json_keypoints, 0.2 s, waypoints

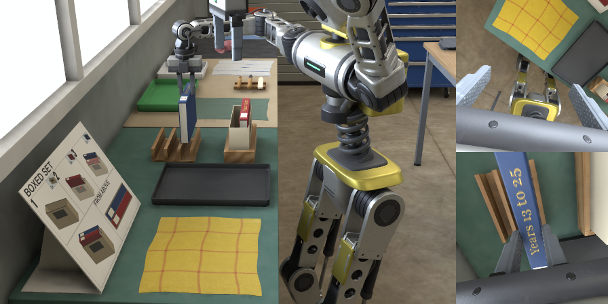R 326 -523 223, 0 0 -100, -92 39 0, 28. L 387 116 519, 0 0 -100, 0 -100 0, 110. Base. Camera 786 1311 826, -29 -87 -40, -95 32 -3
{"right": {"points": [325.9, -523.2, 342.8, 347.6, -532.8, 222.7, 303.7, -514.0, 222.8]}, "left": {"points": [386.7, 115.7, 638.8, 386.8, 50.8, 518.8, 386.8, 180.8, 518.9]}, "base": [0.0, 0.0, 0.000]}

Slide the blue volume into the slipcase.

{"right": {"points": [325.7, -522.4, 392.8, 342.9, -530.9, 272.8, 308.4, -516.0, 272.7]}, "left": {"points": [386.4, 115.8, 639.0, 386.5, 50.8, 519.0, 386.6, 180.8, 519.0]}, "base": [0.3, -0.1, 0.000]}
